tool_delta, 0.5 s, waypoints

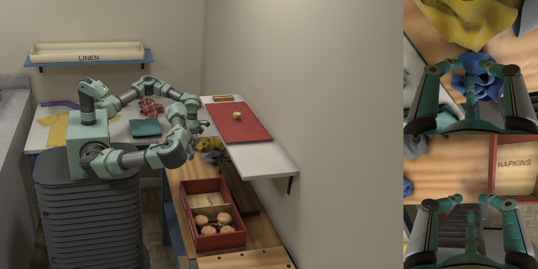R -29 968 1543, 21 97 13, -34 20 -92, 35, tips 0 -26 146, 22 13 146, -22 13 146. L -14 1117 1926, 0 100 -1, 46 -1 -89, 36, tips 0 26 147, 23 -13 146, -22 -13 146. Base. Camera 1156, 2 49 87, 100 -4 0

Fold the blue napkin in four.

R499500499500500500501t500500500i500500500m500500500 L500500522500500500499t500500500i500500500m500500500 B500500500
